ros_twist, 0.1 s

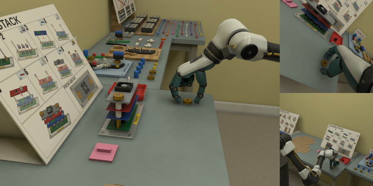R 463 -414 18, 0 0 -100, 99 -15 0, 39, tips 15 20 125, 24 74 125, 6 74 125, -10 40 66, -21 39 60. Base. Camera 613 376 372, -1 -92 -40, -100 -1 3

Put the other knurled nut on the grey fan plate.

twist: {linear: {x: 0.000, y: 0.000, z: 0.000}, angular: {x: 0.00, y: 0.00, z: 0.00}}
gripper: {position: 0.039}
thumb: {thumb_x: 0.000, thumb_y: 0.000, thumb_z: 0.000}
index: {index_x: 0.000, index_y: 0.000, index_z: 0.000}
middle: {middle_x: 0.000, middle_y: 0.000, middle_z: 0.000}
ring: {ring_x: 0.000, ring_y: 0.000, ring_z: 0.000}
little: {little_x: 0.000, little_y: 0.000, little_z: 0.000}
cmd_vel: {linear: {x: 0.000, y: 0.000}, angular: {z: 0.00}}
